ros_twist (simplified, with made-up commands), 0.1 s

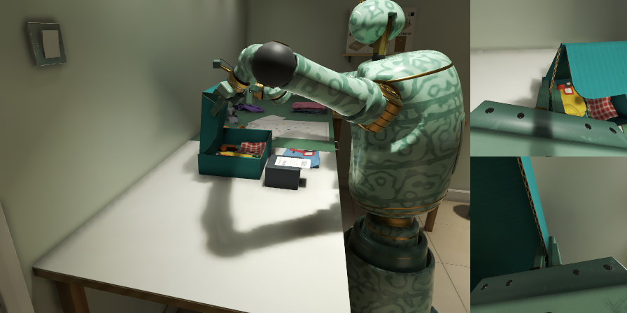R 650 13 1076, 98 19 9, -9 0 100, 2. L 593 196 1020, 65 -5 -76, -10 -99 -3, 2. Base. Camera 92 1106 1266, 40 -84 -37, -91 -42 0

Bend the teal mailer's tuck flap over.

right_twist: {linear: {x: 0.001, y: 0.003, z: -0.019}, angular: {x: 0.11, y: -0.56, z: 0.04}}
right_gripper: {position: 0.000}
left_twist: {linear: {x: 0.000, y: 0.000, z: 0.000}, angular: {x: 0.00, y: 0.00, z: 0.00}}
left_gripper: {position: 0.000}
cmd_vel: {linear: {x: 0.000, y: 0.000}, angular: {z: 0.00}}
